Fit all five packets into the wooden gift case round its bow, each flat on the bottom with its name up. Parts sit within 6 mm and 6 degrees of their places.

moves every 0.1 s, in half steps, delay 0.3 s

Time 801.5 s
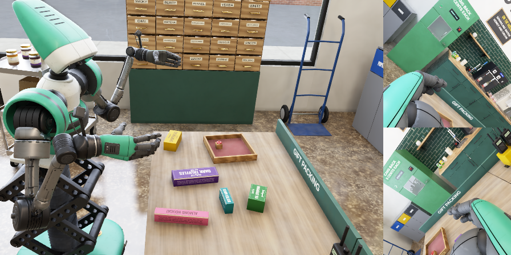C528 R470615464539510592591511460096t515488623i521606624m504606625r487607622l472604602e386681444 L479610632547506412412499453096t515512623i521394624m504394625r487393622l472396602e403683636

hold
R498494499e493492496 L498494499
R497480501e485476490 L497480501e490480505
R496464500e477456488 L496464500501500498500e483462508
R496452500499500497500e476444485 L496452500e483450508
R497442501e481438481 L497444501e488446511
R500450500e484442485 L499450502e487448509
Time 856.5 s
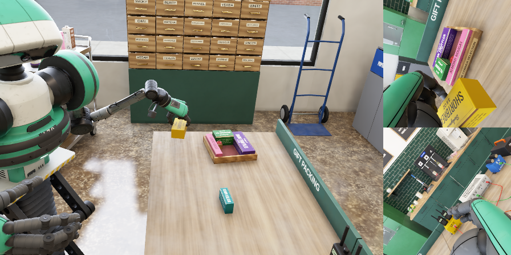C528 R451587354567510574573510433096t515488623i521606624m504606625r487607622l472604602e352646359 L499660567505589546400501510033t515487624i515422625m506456566r490460559l479460553e399654551

L613498473501480498500
L613498473501482498500l500499499
L612502475501484498500r500499499
L609506475501488498500
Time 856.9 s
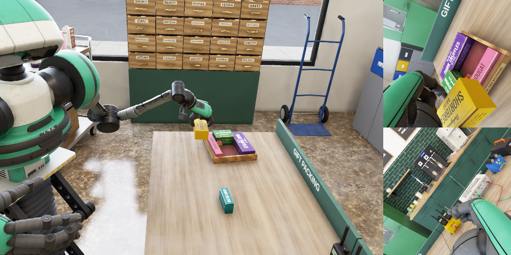C528 R451587354567510574573511433096t515488623i521606624m504606625r487607622l472604602e352646359 L523658561496589546400499493033t515486624i515422625m506456563r490459557l479459551e426651553

L589512477499492497500
L557518482499496497500
L528520490
hold
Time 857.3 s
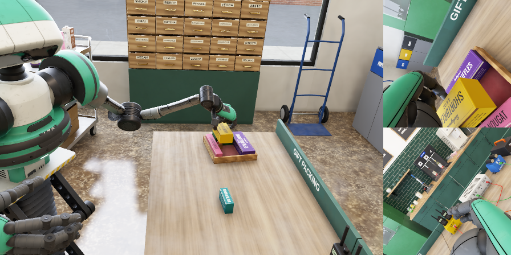C528 R451587354567510574573511433096t515488623i521606624m504606625r487607622l472604602e352646359 L546658556490588546402499480033t515486624i515422625m506455563r490458556l478458551e449644545

hold
hold
L501502498
hold
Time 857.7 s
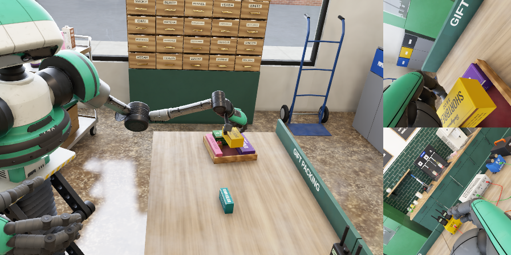C528 R451587354567510574573511433096t515488623i521606624m504606625r487607622l472604602e352646359 L554662553490589545402500478033t515486624i515422625m506455563r490458556l478458551e455642540

hold
Lt500482498r500499500
L497502501500502500500
L497506501
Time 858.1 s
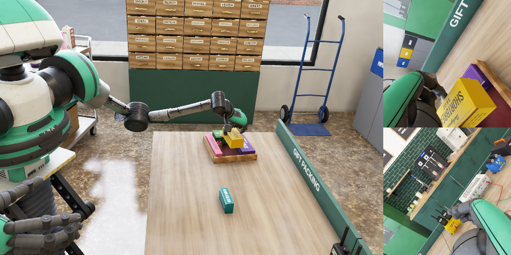C528 R451587354567510574573511433096t515488623i521606624m504606625r487607622l472604602e352646359 L554662553490589545402500478033t515486624i515422625m506455563r490458556l478458551e455642540

L500510500500502500500
L501510498
L500510500
L498510499
L499510502
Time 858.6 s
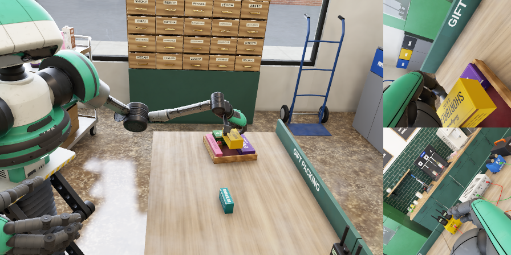C528 R451587354567510574573511433096t515488623i521606624m504606625r487607622l472604602e352646359 L554663553491589545402500479033t515487624i515422625m506455563r490457556l478458551e454642541

L499510502
L499510502
L499510502
L501510503
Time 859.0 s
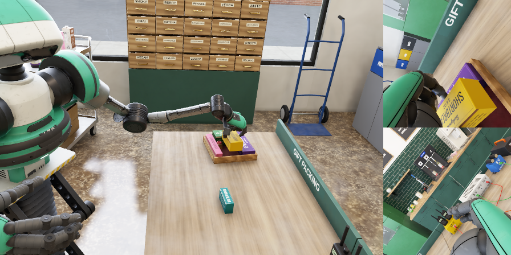C528 R451587354567510574573511433096t515488623i521606624m504606625r487607622l472604602e352646359 L554666553491589545402500480033t515487624i515422625m506455563r490457556l478458551e454643541

L501510503
L502508504
L502508504
L503508502
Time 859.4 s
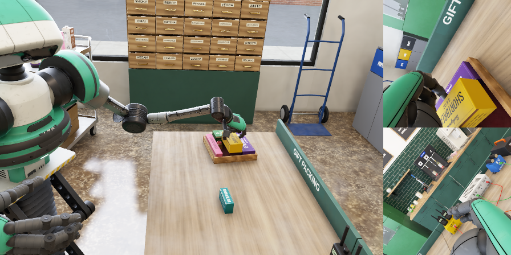C528 R451587354567510574573511433096t515488623i521606624m504606625r487607622l472604602e352646359 L554668554491589545402500480033t515487624i515422625m506455563r490457556l478458551e453644541

L502510501
L500508500
L499510497
L501510498
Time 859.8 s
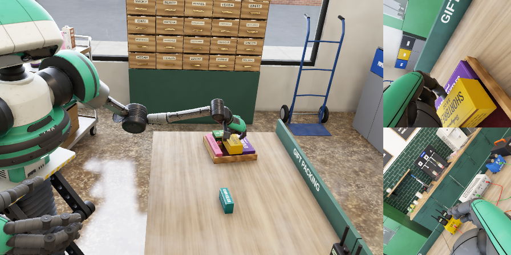C528 R451587354567510574573511433096t515488623i521606624m504606625r487607622l472604602e352646359 L554671555491589545402500480033t515487624i515422625m506455563r490457556l478458551e453644540

L501510498
L500510500
L498510499
L500506500
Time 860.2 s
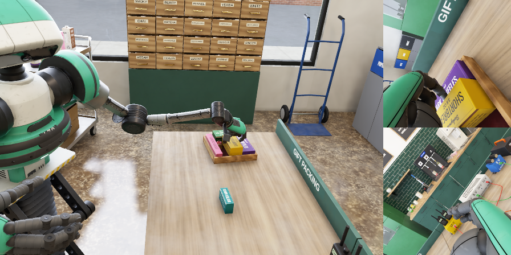C528 R451587354567510574573511433096t515488623i521606624m504606625r487607622l472604602e352646359 L554673554491589545402500479033t515487624i515422625m506455563r490457556l478458551e453644540

L500502500
hold
hold
Lt500490499i501510499
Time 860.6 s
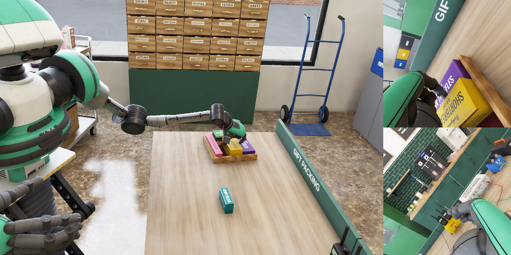C528 R451587354567510574573511433096t515488623i521606624m504606625r487607622l472604602e352646359 L555675554491589545402500479033t515487624i515422625m506455563r490457556l478458551e453645540

Lt500499500i500501500
Lt500501500i500499500
Lt500501500i500498500
Lt500502500i500498500
Lt500502500i500498500
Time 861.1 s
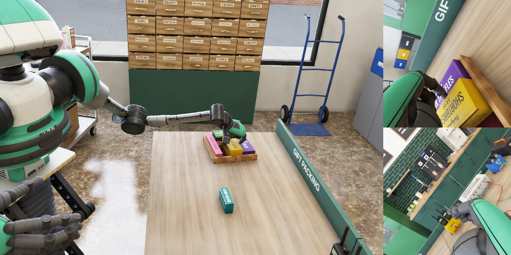C528 R451587354567510574573511433096t515488623i521606624m504606625r487607622l472604602e352646359 L555675554491589545402500479034t515487624i515421625m506455563r490457556l478458551e453645540

Lt500504500i500496500m500501504r500501502l500501501
Lt500502500m500502507r500502506l500502505
Lm500501508r500501504l500502504
Lm500500506r500503504l501501506
